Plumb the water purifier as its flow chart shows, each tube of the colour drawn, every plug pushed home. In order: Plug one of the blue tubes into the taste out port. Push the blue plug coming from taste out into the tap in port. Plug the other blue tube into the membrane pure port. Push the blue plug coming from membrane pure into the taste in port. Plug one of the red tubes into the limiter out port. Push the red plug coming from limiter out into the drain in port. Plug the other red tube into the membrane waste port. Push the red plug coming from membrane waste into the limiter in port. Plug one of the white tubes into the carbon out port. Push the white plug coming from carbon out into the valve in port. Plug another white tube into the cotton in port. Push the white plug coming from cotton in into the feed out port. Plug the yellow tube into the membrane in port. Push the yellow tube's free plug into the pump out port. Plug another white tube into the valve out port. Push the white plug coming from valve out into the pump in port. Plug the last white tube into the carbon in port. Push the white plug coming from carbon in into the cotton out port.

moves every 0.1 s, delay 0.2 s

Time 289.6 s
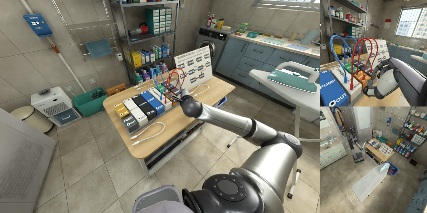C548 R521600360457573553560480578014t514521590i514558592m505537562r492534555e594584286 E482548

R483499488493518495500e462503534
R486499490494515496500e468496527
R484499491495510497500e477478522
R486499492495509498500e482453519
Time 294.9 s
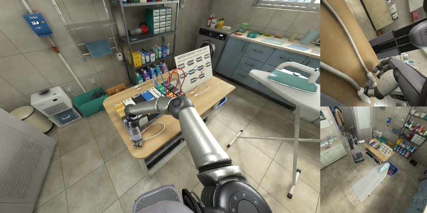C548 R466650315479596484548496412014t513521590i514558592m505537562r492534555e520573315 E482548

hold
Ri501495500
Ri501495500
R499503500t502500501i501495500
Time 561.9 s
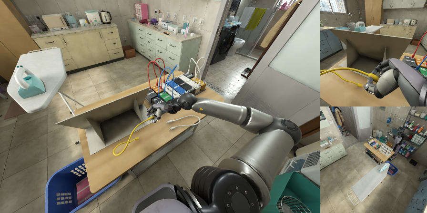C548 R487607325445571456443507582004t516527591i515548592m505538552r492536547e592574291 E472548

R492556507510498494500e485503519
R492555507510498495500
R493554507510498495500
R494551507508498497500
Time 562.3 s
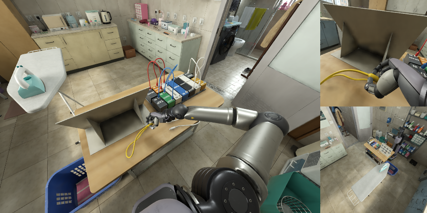C548 R485626328451579463441501580004t516527591i515548592m505538552r492536547e588573297 E472548

R496547507505499497500
R497540506e486513512
R498532505501500499500e490514508
R499522503
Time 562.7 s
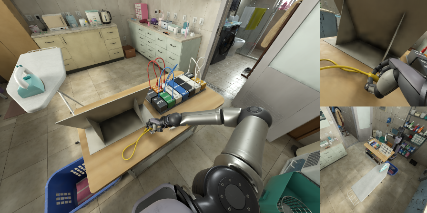C548 R483643330455584469439497579004t516527591i515548592m505538552r492536547e581575304 E472548

R500513501t500507497i501493497
Rt500504498i501496498
R500502500
R499500500
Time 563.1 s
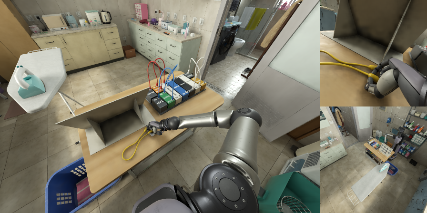C548 R483652331455584469439497579004t515527591i515548592m505538552r492536547e578579306 E472548

Rt500505498m500499501
hold
hold
Rt500504499i500496498
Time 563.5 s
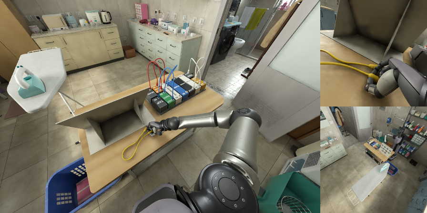C548 R483652332455584469439496579004t515526591i516548592m505538553r492536547e578580306 E472548

Rt500501499i500499499
Rt500499500i500501500
Rt500498500i500502500
Rt500497500i500503500
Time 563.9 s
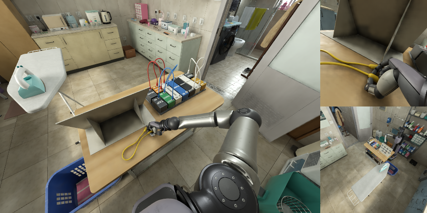C548 R483652332455584469439496579005t515526591i515549592m505537553r492536547e578580306 E472548

Rt500495501i500504500
Rt499495500i499508500m500499504r500499504
Rt499498500m500500505
Rm500500504r500499504
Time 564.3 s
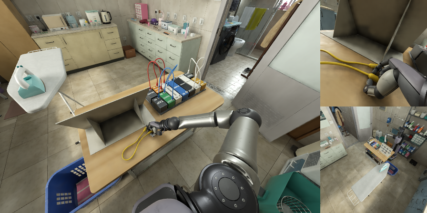C548 R483652332455584469439496579011t515522591i515553592m505537553r492536547e578580306 E472548

Rm500500503r500499504
R500500499m500500504r500499504
R500497499m500500505r500498504
R499493499m500500506r500499504
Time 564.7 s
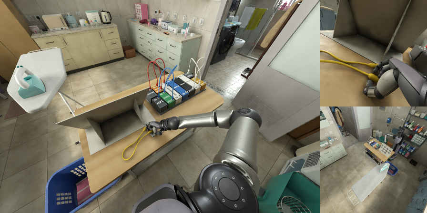C548 R483652332455584469439496579015t514520591i514558592m505537557r492534552e578580306 E472548

R499486499m500501506
R499479499m500500503r500501500
R499478499m500500499
R499483499
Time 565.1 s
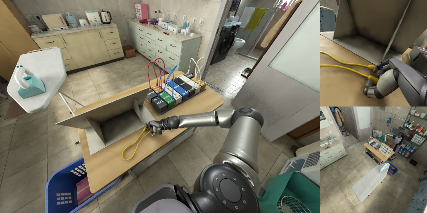C548 R483649332455584469439496579015t514520591i514559592m505537564r492533557e579579306 E472548

R499490499
hold
hold
hold
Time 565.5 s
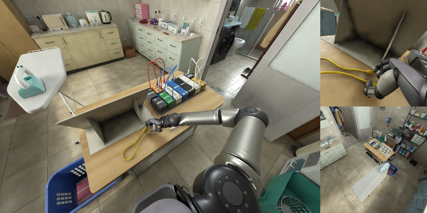C548 R483643332455584469439496579015t514520591i514559592m505537563r492534556e580576305 E472548

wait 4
R499500500
hold
hold
hold
R500495500502500498500
R500490501504499495500
R500486501507499491500
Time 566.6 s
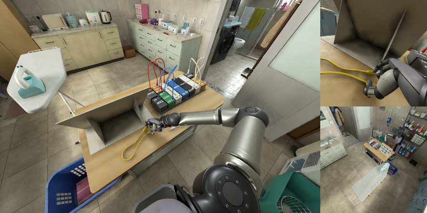C548 R483643332455584469439496579015t514520591i514559592m505537563r492534556e580576305 E472548

R500485501510498488500
R500488500512499485500
R500492500513499484500
R499496500514499483500
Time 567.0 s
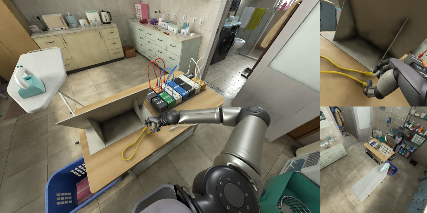C548 R483639333465591476437496578015t514520591i514559592m505537563r492534556e581575304 E472548

R499498501514498483500
R499499500515498483500
R500499500515499483500
R500499500515499483500e483499513
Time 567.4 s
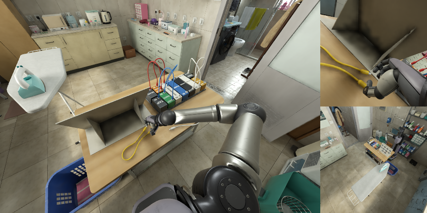C548 R484638333484598491435496576015t514520591i514559592m505537563r492534556e578573307 E472548

R500500500514499483500
R500505500513499484500
R501509501513499486500
R502513502510499489500
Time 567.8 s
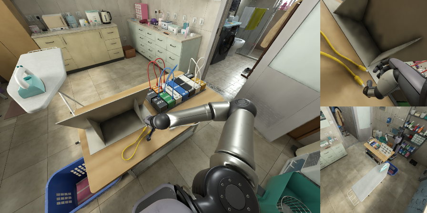C548 R485638334504600508433496574015t514520591i514559592m505537563r492534556e572572311 E472548

R502513502507499492500
R501509501
hold
hold
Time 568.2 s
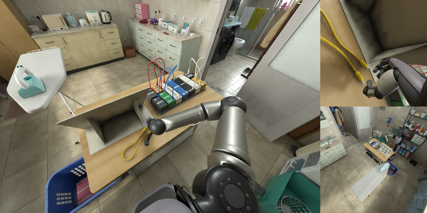C548 R486642335516597519432496573015t514520591i514559592m505537563r492534556e566573315 E472548

hold
R497506497501501500500
R495513495501502500500
R494519494500503500500
R494521495500503500500
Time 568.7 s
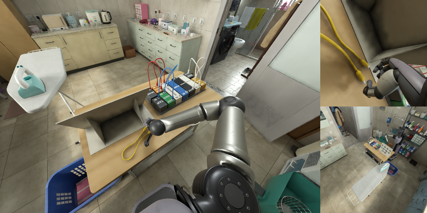C548 R486643335517597520432496573015t514520591i514559592m505537563r492534556e565573316 E472548

R496517496
R497512497e493509502
R499506498e499506500
Re500505499
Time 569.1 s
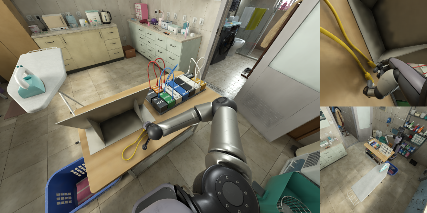C548 R484650334517596520435496576015t514520591i514559592m505537563r492534556e560576318 E472548

R499500500
Rt500504500i500495500
Rt500505500
Ri500494500
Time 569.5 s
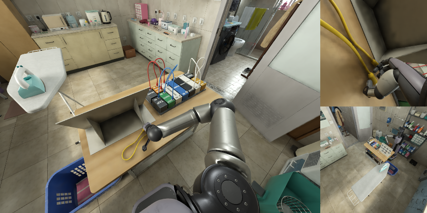C548 R484652334517596520435496576015t514520591i514558592m505537563r492534556e560578318 E472548

Ri501494500
Ri501494500
Rt500502500i501494500
Ri500499499
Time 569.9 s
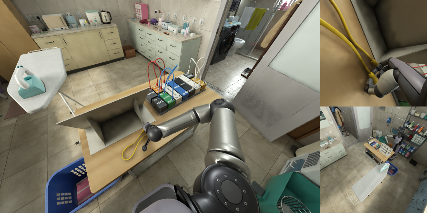C548 R484652334517596520435496576007t514525591i515552592m505537563r492534556e560578318 E472548

Rt500501498i500498498m500500499
Rt501503497i501495496m500500497r500500498
Rt501505497i501493497
Ri501495498m500500497r500500497
